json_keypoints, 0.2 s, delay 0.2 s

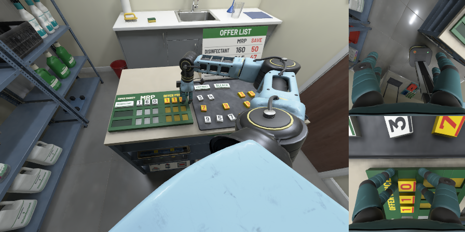R 434 -403 37, 0 0 -100, -84 55 0, 46, tips 19 -31 131, 19 31 131, -19 29 130, -19 -29 130. L 472 272 277, 0 0 -100, 0 -100 0, 112, tips 19 66 131, 19 -66 131, -19 -66 131, -19 66 131. Base. Head -40 54. Camera 109 -47 528, 44 -37 -81, -64 -77 0
{"right": {"points": [434.9, -403.1, 156.8, 461.8, -421.5, 36.7, 407.0, -385.4, 36.8], "thumb": [18.6, -31.1, 131.1], "index": [18.6, 30.6, 131.3], "middle": [-18.6, 28.8, 130.1], "ring": [-18.6, -28.8, 130.3]}, "left": {"points": [472.4, 271.9, 397.2, 472.1, 206.1, 277.2, 472.1, 337.8, 277.2], "thumb": [18.6, 66.1, 131.0], "index": [18.6, -66.1, 131.0], "middle": [-18.6, -66.1, 131.0], "ring": [-18.6, 66.1, 131.0]}, "base": [0.0, 0.0, 0.000], "head": [-0.698, 0.948]}

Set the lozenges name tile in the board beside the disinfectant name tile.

{"right": {"points": [435.2, -402.9, 166.3, 462.4, -421.5, 46.3, 406.9, -385.0, 46.4], "thumb": [18.6, -31.4, 131.1], "index": [18.6, 31.2, 131.3], "middle": [-18.6, 31.4, 131.2], "ring": [-18.6, -30.3, 130.7]}, "left": {"points": [472.3, 272.1, 397.2, 472.2, 206.3, 277.2, 472.2, 338.0, 277.2]}, "base": [-0.1, -0.1, 0.000]}
